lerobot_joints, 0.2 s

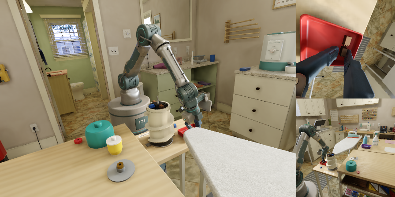R joints 5 39 104 31 38 -15, 595 34 23, 7 31 -95, 24 92 32, 21. Torso joints 70. Camera 947 -611 481, -71 62 -34, 68 73 -9
{"j1.pos": 4.6, "j2.pos": 39.4, "j3.pos": 103.6, "j4.pos": 31.2, "j5.pos": 38.1, "j6.pos": -15.2, "grip.pos": 23, "t1.pos": 70.2}

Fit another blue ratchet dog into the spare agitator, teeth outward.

{"j1.pos": 4.6, "j2.pos": 38.5, "j3.pos": 103.5, "j4.pos": 30.6, "j5.pos": 38.9, "j6.pos": -14.4, "grip.pos": 23, "t1.pos": 70.2}
